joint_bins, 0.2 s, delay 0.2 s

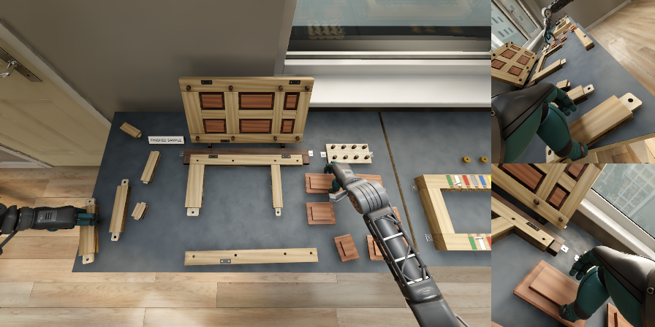R joints -16 34 -8 115 15 -58 26, 438 -310 41, 0 0 -100, 100 -3 0, 56, tips 15 11 124, 24 82 125, 6 83 125, -10 40 66. L joints -9 93 -43 83 152 -53 -127, 283 552 50, 0 0 -100, -22 98 0, 62, tips 15 -8 124, 24 -85 125, 7 -85 125, -10 -40 66. Torso joints 428. Base. Head 0 69. Camera 216 0 786, 36 0 -93, 0 -100 0

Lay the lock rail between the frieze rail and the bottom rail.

128 128 128 128 128 128 128 149 128 128 128 128 128 128 128 128 128 128 128 128 128 128 127 128 129 128 126 163 128 128 128 128 128 128 128 128 128 128 128 128 128 128 128 128 128 128
